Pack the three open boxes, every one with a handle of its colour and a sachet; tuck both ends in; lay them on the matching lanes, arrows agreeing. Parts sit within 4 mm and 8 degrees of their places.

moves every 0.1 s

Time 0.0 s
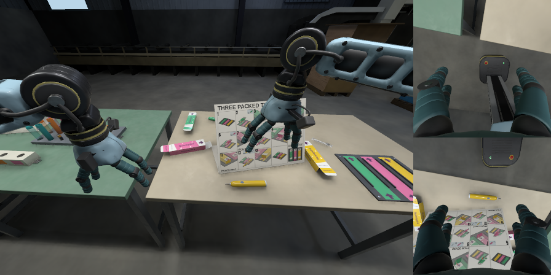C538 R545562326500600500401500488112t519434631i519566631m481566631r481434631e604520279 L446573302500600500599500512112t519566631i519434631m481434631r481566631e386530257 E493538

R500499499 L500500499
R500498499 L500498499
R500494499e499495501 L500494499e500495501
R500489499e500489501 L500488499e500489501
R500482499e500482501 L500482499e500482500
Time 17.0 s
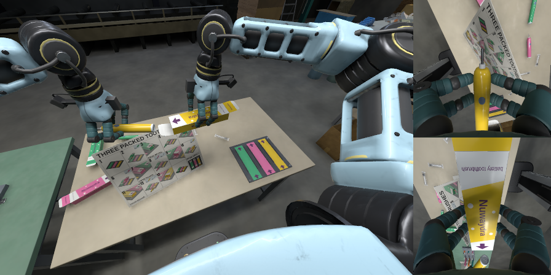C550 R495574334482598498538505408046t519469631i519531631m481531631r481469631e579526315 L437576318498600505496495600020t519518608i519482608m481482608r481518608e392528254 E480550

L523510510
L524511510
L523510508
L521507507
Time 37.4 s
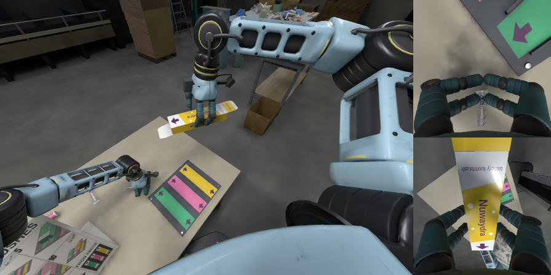C550 R494574334483598498538505408046t519469631i519531631m481531631r481469631e577526315 L423676315500600500516500401000t519509607i519493605m481489608r481511608e397574260 E480550

L502460498500486500500
R500499498500499500500 L502455498500475500500
L503452497499466499500
L503451497499458499500
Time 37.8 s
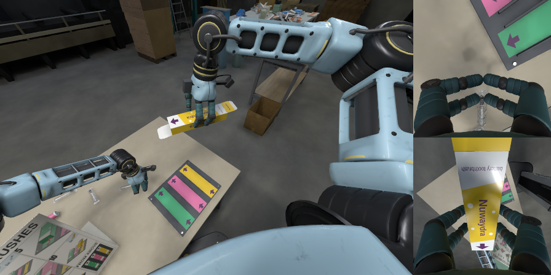C550 R493574334483598498539505408046t519469631i519531631m481531631r481469631e577526316 L423664315500600500536500407000t519509607i519494605m481489608r481511608e393567258 E480550

L503450497499453499500
L503450497499450499500
L504450497499449499500
R501500499 L504451497499449499500e492479493
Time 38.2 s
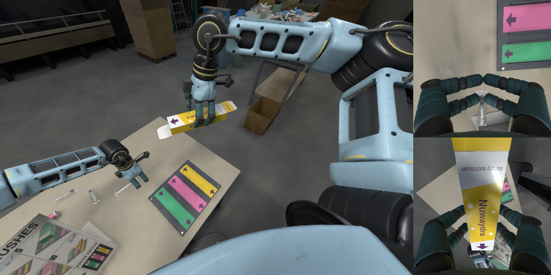C550 R493574334483598498539505408046t519469631i519531631m481531631r481469631e577526316 L424649315501600500576499435000t519509607i519493605m481489608r481511608e389560255 E480550

L504451496498449499500e494478495
L504451497499449499500
L504451496499449499500
L504451496499449499500
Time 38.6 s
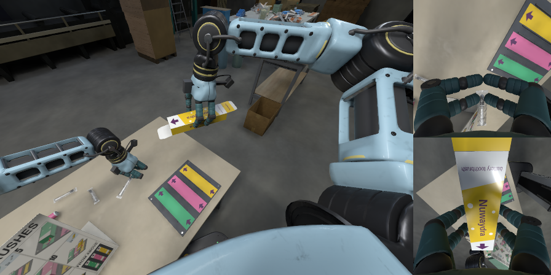C550 R494574334483598498539505408046t519469631i519531631m481531631r481469631e577526316 L426634314502600500599498483000t519509607i519493605m481489608r481511608e386553252 E480550

L504451496499449499500
L504450497499449499500
L504451497499449499500
L504451497500449500500
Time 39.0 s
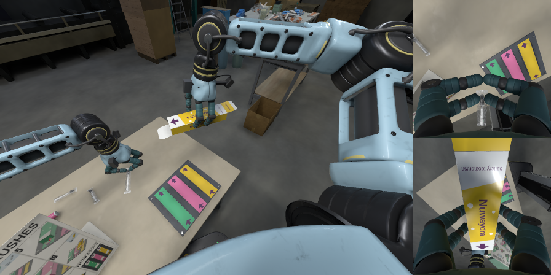C550 R494574334483598498539505408046t519469631i519531631m481531631r481469631e577526316 L427619313503600501593497536000t519509607i519494605m481489608r481511608e384548249 E480550

L504451497500449500500e500479496
L504451496500448500500e500478495
L504451496500449499500e502477497
L505450497500449499500
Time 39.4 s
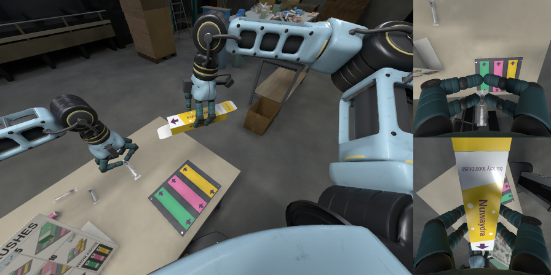C550 R494574334483598498539505408046t519469631i519531631m481531631r481469631e577526316 L428604312502600503561496579000t519509607i519494605m481489608r481511608e384541247 E480550

L505451497500449499500
L505451497500449500500
L505451497500449500500
L507454498500451500500
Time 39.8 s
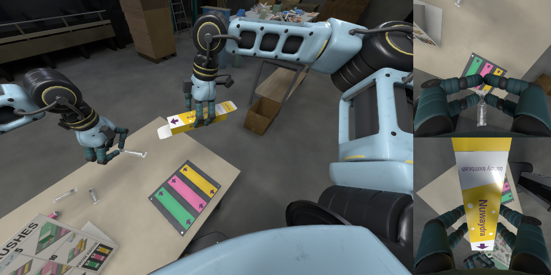C550 R494574335483598498539505408046t519469631i519531631m481531631r481469631e577526316 L429589312501600505512495599000t519509607i519494605m481489608r481511608e385535246 E480550

L510457499500455500500
L515466501500463500500
L519475504500472500500
L519485505500482500500
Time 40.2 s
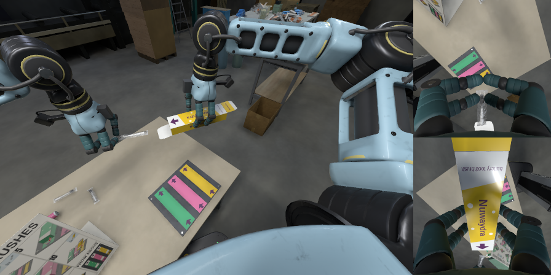C550 R493574335483598498539505408046t519469631i519531631m481531631r481469631e577526316 L432578312499600505470495595000t519509607i519494605m481489608r481511608e388530248 E480550

L517493505
L512497503
hold
hold
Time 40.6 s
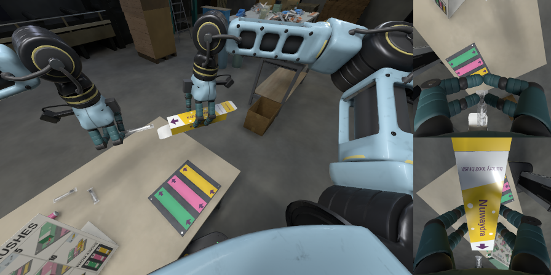C550 R493574334483598498539505408046t519469631i519531631m481531631r481469631e577526316 L437576314498600504462495592000t519509607i519494605m481489608r481511608e390528251 E480550

hold
hold
hold
hold
L500500499
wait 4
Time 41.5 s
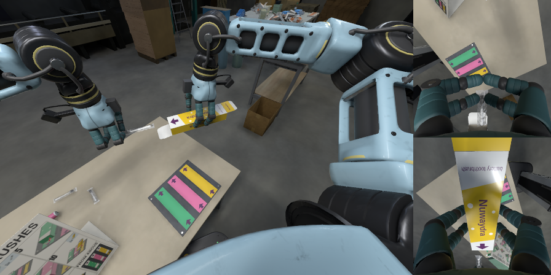C550 R494574334483598498539505408046t519469631i519531631m481531631r481469631e577526316 L437576314498600505462495592000t519509607i519494605m481489608r481511608e390528251 E480550

hold
hold
hold
hold
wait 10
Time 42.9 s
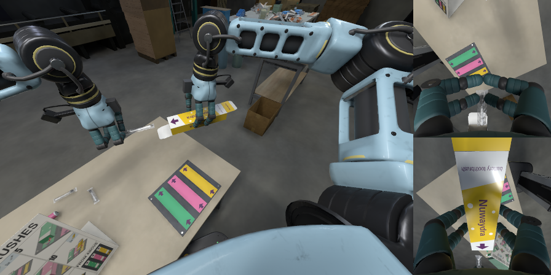C550 R494574335483598498539505408046t519469631i519531631m481531631r481469631e577526316 L437576314498600505462495592000t519509607i519494605m481489608r481511608e390528251 E480550

hold
hold
hold
hold
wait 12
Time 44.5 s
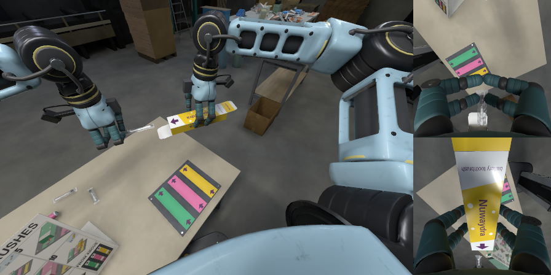C550 R494574334483598498539505408046t519469631i519531631m481531631r481469631e577526316 L437576314498600505462495592000t519509607i519494605m481489608r481511608e390528251 E480550

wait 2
R500499499499500499500 L510502503498502500500e509497510
R500499499498500499500 L520505508496504499500e516497519
L528506512496504499500
R501499500497500499500 L532506514497503499500
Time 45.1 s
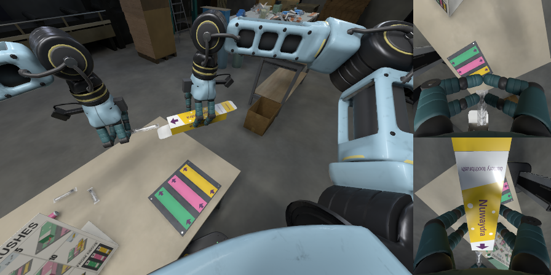C550 R493574335484599496539503408046t519469631i519531631m481531631r481469631e576526316 L441577316499600501465498594000t519509607i519494605m481489608r481511608e394527256 E480550

L534505515
R501499499497500499500 L536504514
L536504514
L535503514
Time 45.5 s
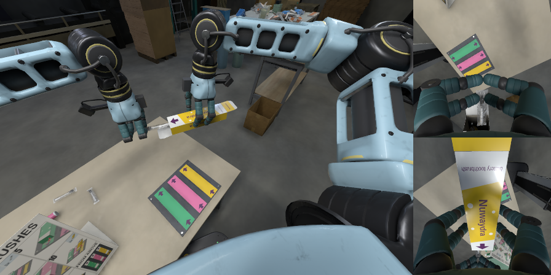C550 R494574334485599494539500408046t519469631i519531631m481531631r481469631e575526316 L451579321499600500466500594000t519509607i519494605m481489608r481511608e401527263 E480550

L532503513
L529503512
L522503508
L516502505
